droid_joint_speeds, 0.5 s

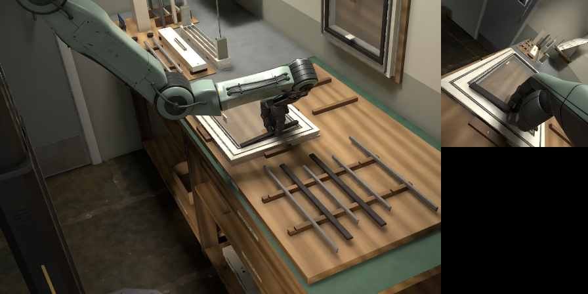R joints 10 30 65 37 -103 -100, 623 17 74, 2 1 -100, -9 100 1, 11, tips 19 40 149, 30 71 150, 8 71 150, -14 52 68. Torso joints 779. Base. Camera 39 -1225 979, 25 78 -57, 92 -37 -10

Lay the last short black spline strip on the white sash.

[0.01, -0.05, 0.08, 0.01, 0.06, 0.09, 1.00, 0.000, 0.000, 0.000, 0.000, -0.002, -0.002, -0.001, 0.002, 0.001, 0.000, 0.000, 0.000, 0.000, 0.000, 0.000, 0.000]
